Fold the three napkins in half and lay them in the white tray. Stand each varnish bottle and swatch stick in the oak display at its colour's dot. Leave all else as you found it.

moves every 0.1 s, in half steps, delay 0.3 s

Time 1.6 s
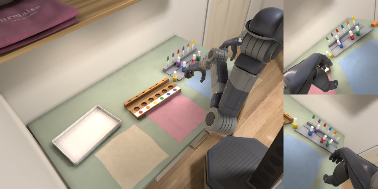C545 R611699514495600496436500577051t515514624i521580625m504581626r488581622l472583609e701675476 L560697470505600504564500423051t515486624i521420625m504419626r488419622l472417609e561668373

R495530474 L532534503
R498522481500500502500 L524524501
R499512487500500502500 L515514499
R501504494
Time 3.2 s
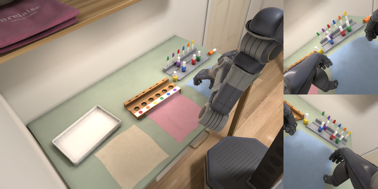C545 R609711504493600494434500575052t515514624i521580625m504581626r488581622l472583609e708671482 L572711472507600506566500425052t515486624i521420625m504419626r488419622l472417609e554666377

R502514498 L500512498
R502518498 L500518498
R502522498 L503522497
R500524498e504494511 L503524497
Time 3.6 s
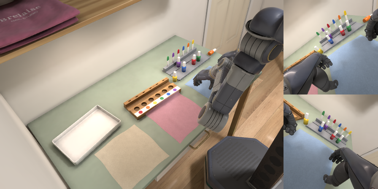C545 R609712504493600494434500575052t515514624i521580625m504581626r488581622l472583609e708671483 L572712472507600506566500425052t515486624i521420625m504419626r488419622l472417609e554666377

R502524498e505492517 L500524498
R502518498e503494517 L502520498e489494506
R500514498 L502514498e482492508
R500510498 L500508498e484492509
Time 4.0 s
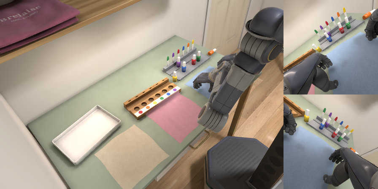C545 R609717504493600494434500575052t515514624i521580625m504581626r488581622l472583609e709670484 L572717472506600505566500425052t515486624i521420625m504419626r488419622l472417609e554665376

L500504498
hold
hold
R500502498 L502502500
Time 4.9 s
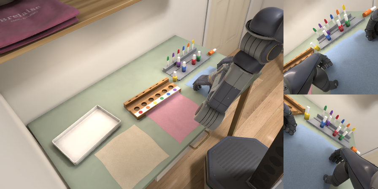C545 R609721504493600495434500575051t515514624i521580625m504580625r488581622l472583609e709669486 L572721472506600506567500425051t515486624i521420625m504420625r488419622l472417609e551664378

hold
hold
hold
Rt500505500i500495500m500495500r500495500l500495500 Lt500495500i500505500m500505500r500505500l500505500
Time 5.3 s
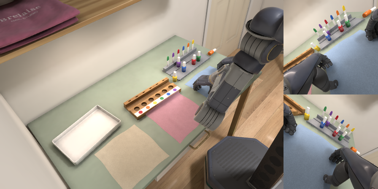C545 R609721504492600496434497575051t515514624i521580625m504580625r488581622l472583609e710669486 L573721472505600507567502425051t515486624i521420625m504420625r488419622l472417609e551664378

hold
Ri500495500m500495500r500495500l500495500 Li500505500m500505500r500505500l500505500
Rt500505500i500495500m500495500r500495500l500495500 Lt500496500i500505500m500505500r500505500l500505500
Ri500495500m500495500r500495500l500495500 Li500505500m500505500r500505500l500505500
Ri500495500m500495500r500495500l500495500 Lt500496500i500505500m500505500r500505500l500505500
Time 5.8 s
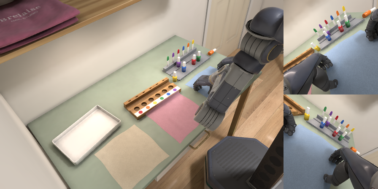C545 R609721504492600496434497575046t515516624i521576625m504577625r488577622l472579609e710669486 L573721472505600508566502425045t515484624i521424625m504423625r488423622l472421609e551664378

Rt500505500i500495500m500495500r500495500l500495500 Lt500495500i500505500m500505500r500505500l500505500
Ri500495500m500495500r500495500l500495500 Li500505500m500505500r500505500l500505500
Rt500505500i500495500m500495500r500495500l500495500 Lt500494500i500505500m500505500r500505500l500505500
Rt500506500i500495500m500495500r500495500l500495500 Lt500494500i500505500m500505500r500505500l500505500
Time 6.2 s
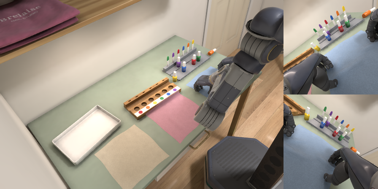C545 R609721504492600496434497575039t515518624i521569625m504573625r488571622l472572609e710669486 L573721471505600507566502425039t515483624i521431625m504427625r488430622l472428609e551664378

Rt500506500i500495500m500495500r500495500l500495500 Lt500493500i500505500m500505500r500505500l500505500
Rt500507500i500495500m500495500r500495500l500495500 Lt500493500i500506500m500505500r500505500l500505500
Rt500507500i500494500m500494500r500495500l500495500 Lt500497500i500506500m500505500r500505500l500505500
Rt500508500i500494500m500494500r500494500l500495500 Li500506500m500505500r500505500l500505500
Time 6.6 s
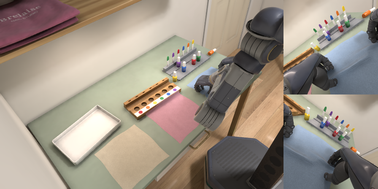C545 R609721504492600496434497575030t515520625i521563626m504567626r488564622l472566609e710669486 L573721471505600507566502425031t515481625i521437626m504433625r488436622l472434609e551664378

Rt500508500i500494500m500494500r500494500l501495500 Li500506500m500506500r500505500l501505500
Rt500509499i500494499m500494499r500494500l501495500 Li500506500m500506500r500505500l501505500
Rt500504499i500494500m500494500r500494500l500495500 Li500507499m500506499r500505500l500505500
Ri500495499m500495500r500494500l500495500 Lt500494499m500501499r500506500l500505500
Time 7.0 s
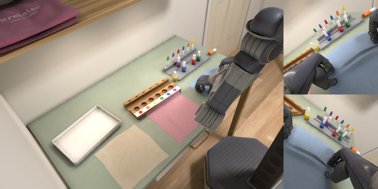C545 R609721504492600496434498575019t515525625i521556626m504561626r488557622l472559609e710669486 L573721471505600507566502425024t515480625i521444626m504438626r488443622l472441609e551664378

Ri500495499m500495500r500494500l500495500 L500504498500500500500t501481496i499508497m500504498r500505500l500505500
Rm500495500l500495500 Lt503469491i499513494m500506497
Rm500497500 Lt504464486i498516492m500509497r500502500
Rt501516496i499495498m500497498 Lt503470487i496516492m500508497r500502500l500502500
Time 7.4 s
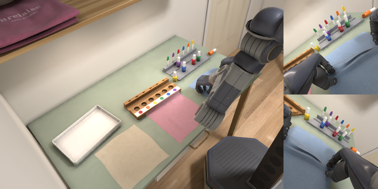C545 R609721504492600496434497575009t515528625i521550625m504555625r487551622l472554609e710669486 L573721472505600508566502425017t515479625i521451625m504443625r488448622l472446609e551664378

Rt503529490i498489495m500494496 L500500498t504472488m501508498
Rt504537483i498483491m501492495 Lt505473488i496519490m501508498
Rt505535484m501492496 Lt505472487i496520490m501508497
Ri501481491 Lm500509497
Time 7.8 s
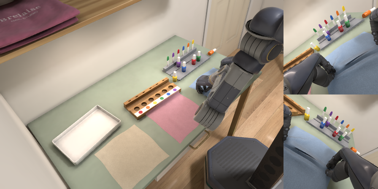C545 R609721504492600496434497575003t515532624i521548625m504550624r488547622l472549609e710669486 L573721472505600508566502425000t514462622i522452625m504448623r487452622l472451609e551664378

R504508499t504534484 Lm500509496
Rt504534484i498480490m500492497
Ri498479490 Lt505472487m501509496
Rt504535483
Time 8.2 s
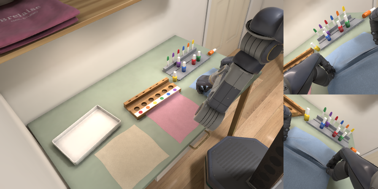C545 R609720504491600496434497575000t515535624i521549625m505549624r488547622l472549609e710669486 L573721472505600508566502425000t514461622i522451625m504449624r488453622l472451609e551664378

Rm500491496 Lt505472486
Lt505471486
Lm502510496
Rt505537483
Ri498480490
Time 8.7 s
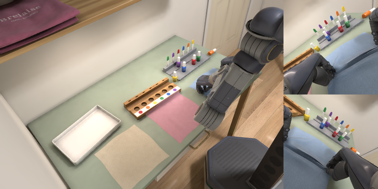C545 R608720504491600496434497575000t515534624i521548625m503547624r488547622l472549609e710669486 L573721472505600508566503425000t514461622i522451625m503449625r488453622l472451609e551664378

Lm500510495
Rm502492496
hold
hold
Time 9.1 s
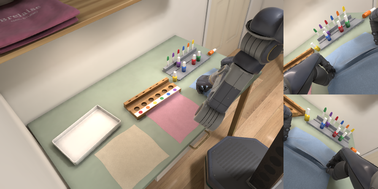C545 R608720504491600496434497575000t515535624i521549625m503546624r488546622l472549609e710669486 L573721472505600508566503425000t514460622i522451625m505449625r488453622l472451609e551664378

hold
Rt504537482
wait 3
R506506501 L498502498
R506504501 L498498498
R504500501 L498494498
R504494501 L498490498
R504488501 L498484498
R504484501 L500482498
R504484501 L500482498
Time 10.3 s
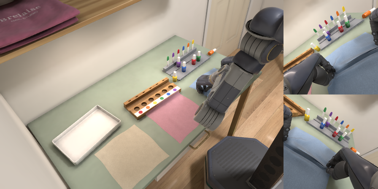C545 R609720504491600496434497575000t515536624i521549625m503546625r488546622l472549609e710669486 L573720472505600508566502425000t514460622i522451625m504449625r488453622l472451609e551664378

R504484501 L500484498
R502484500 L500486498
R502486502 L500486498
R502490502 L498490498
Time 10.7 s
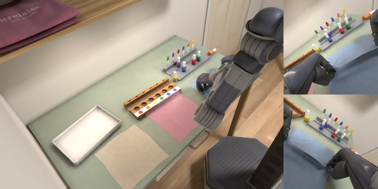C545 R609717504492600496434497575000t515537624i521550625m503546625r488546622l472549609e710669486 L573717472505600508566502425000t514460622i522451625m504449625r488453622l472451609e551664378

R502494500 L498494498
hold
R504498501 L500498498
hold
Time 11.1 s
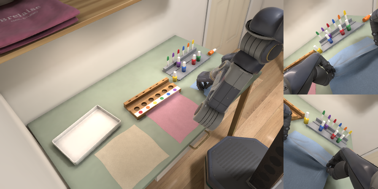C545 R609714504492600496434498575000t515537624i521550625m503546625r488546622l472549609e710669486 L573714472505600508566502425000t514460622i522451625m504449625r488453622l472451609e550663378

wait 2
R502494500 L500494498
R502490500 L500488498
R502484500 L498482498
R504478501 L498478498
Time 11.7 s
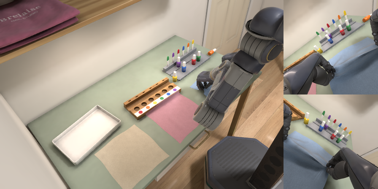C545 R609714504492600496434498575000t515537624i521550625m503546625r488546622l472549609e710669486 L573714472505600508566502425000t514460622i522451625m504449625r488453622l472451609e550663378

R504472501 L500474498
R504468501 L500468498
R502466500 L500466498
R502466500 L500468498
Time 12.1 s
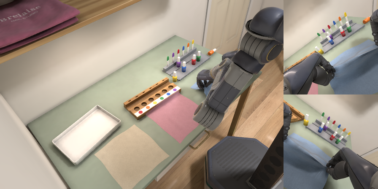C545 R609711504492600496434497575000t515537624i521550625m503546625r488546622l472549609e710669487 L573711472505600508566502425000t514460622i522451625m504449625r488453622l472451609e550663378

R502468502 L500466500
R502468502 L498466498
R502466500e490508492 L500466498
R504466501e488510489 L500466498
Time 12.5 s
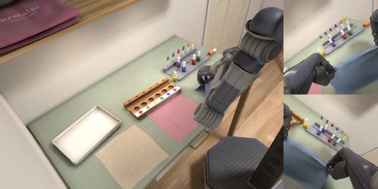C545 R609704504492600496434497575000t515537624i521550625m503546625r488546622l472549609e708669487 L573704472505600508566502425000t514460622i522451625m504449625r488453622l472451609e550664378

R504466501 L500466498
R502466500 L500466498
R502466500 L498468498e514512509
R504466501 L500468498
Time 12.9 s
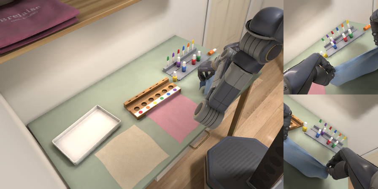C545 R609697504492600496434497575000t515537624i521550625m503546625r488546622l472549609e706671485 L573696472505600508566502425000t514460622i522450625m504449625r488453622l472451609e551665380

R504466499 L500466498
R502466500 L500466498
R502470502 L500470498t505472486
R502476500 L500476498
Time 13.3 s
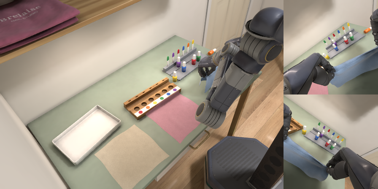C545 R609689504492600496434498575000t515537624i521550625m503546625r488546622l472549609e701674483 L573689472505600508566502425000t514460622i522450625m504449625r488453622l472451609e554668382

R504482499 L500482498
R504486499 L500486498
hold
hold
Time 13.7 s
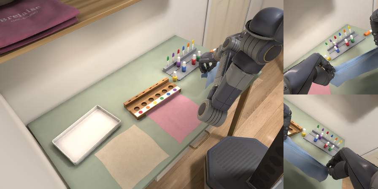C545 R609683504492600496434498575000t515537624i521550625m503546625r488546622l472549609e696676481 L573683472505600508566502425000t514460622i522451625m504449625r488453622l472451609e557670386

hold
hold
hold
hold
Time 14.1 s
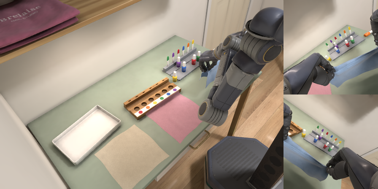C545 R609682504492600496434498575000t515537624i521550625m503546625r488546622l472549609e694677480 L573681472505600508566502425000t514460622i522450625m504449625r488453622l472451609e557671387

hold
hold
hold
hold
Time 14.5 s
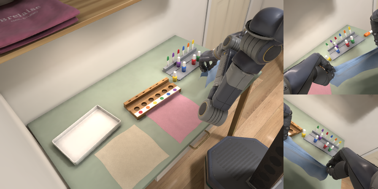C545 R609682504492600496434498575000t515537624i521550625m503546625r488546622l472549609e694677480 L573681472505600508566502425000t514460622i522451625m504449625r488453622l472451609e557671387

hold
hold
hold
hold
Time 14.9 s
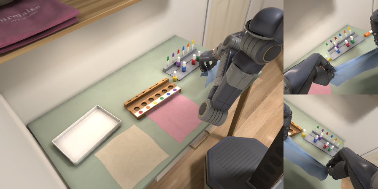C545 R609682504492600496434498575000t515537624i521550625m503546625r488546622l472549609e694677480 L573682472505600508566502425000t514460622i522451625m504449625r488453622l472451609e557671387

hold
hold
hold
hold
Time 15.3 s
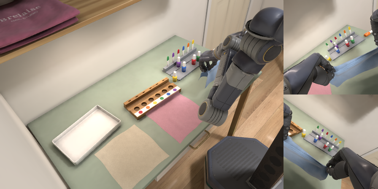C545 R609682504492600496434498575000t515537624i521550625m503546625r488546622l472549609e694677480 L573682472505600508566502425000t514460622i522451625m504449625r488453622l472451609e557671387

hold
hold
hold
hold
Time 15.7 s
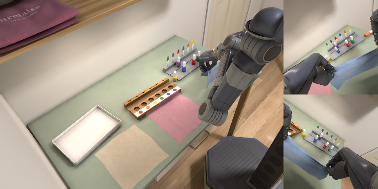C545 R609682504492600496434498575000t515537624i521550625m503546625r488546622l472549609e694677480 L573682472505600508566502425000t514460622i522450625m504449625r488453622l472451609e557671387

hold
hold
hold
hold
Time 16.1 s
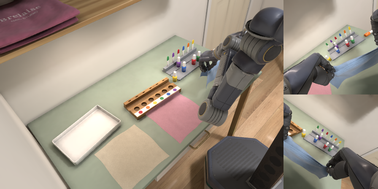C545 R609682504492600496434498575000t515537624i521550625m503546625r488546622l472549609e694677480 L573682472505600508566502425000t514460622i522450625m504449626r488453622l472451609e557671387

hold
hold
hold
hold
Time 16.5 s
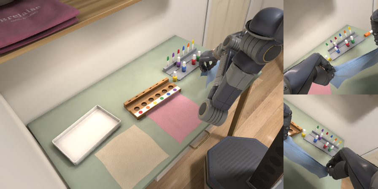C545 R609682504492600496434498575000t515537624i521550625m503546625r488546622l472549609e694677480 L573682472505600508566502425000t514459622i522450625m504449626r488453622l472451609e557671387

Lm501511494
hold
hold
hold
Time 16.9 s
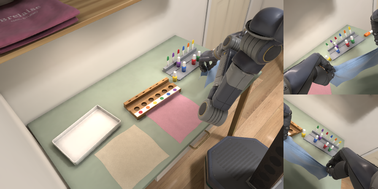C545 R609682504492600496434498575000t515537624i521550625m503546625r488546622l472549609e694677480 L573682472505600508566502425000t514459622i522450625m504449626r488453622l472451609e557671387

hold
hold
hold
hold
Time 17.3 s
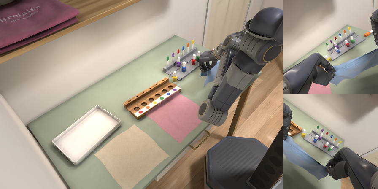C545 R609682504492600496434498575000t515537624i521550625m503546625r488546622l472549609e694677480 L573682472505600508567502425000t514459622i523450625m505448626r488453622l472451609e557671387

hold
hold
hold
hold
